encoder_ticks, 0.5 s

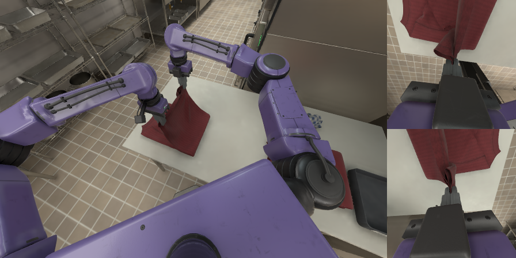R joints 97 27 85 67 -45 -117 -58, 605 -171 228, -4 -5 -100, 68 73 -7, 4. L joints 100 20 86 98 -45 -103 66, 439 -15 226, -5 -6 -100, -69 -72 8, 4. Torso joints 826. Base. Head -22 60. Camera 111 -25 676, 46 -19 -87, -38 -93 0
3155,2356,3020,2813,1537,714,1393,4,3187,2276,3027,3162,1539,871,2800,4,826,0,0,2048,1797,2730

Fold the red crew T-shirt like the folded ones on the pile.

3173,2471,3004,2972,1545,724,1464,2,3190,2246,3031,3196,1541,879,2830,1,827,25,1,2084,1798,2730
